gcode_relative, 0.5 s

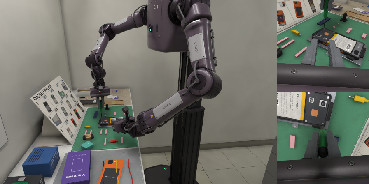R 406 -171 105, 1 0 -100, 100 6 1, 14. L 354 6 90, 31 -93 -21, -95 -31 0, 20. Base. Camera 504 862 562, -30 -89 -34, -95 32 0

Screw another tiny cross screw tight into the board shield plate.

T1 G91 G1 X1.9 Y-0.3 Z-3.9 A-0.1 B0.3 C-22.3 S0.0
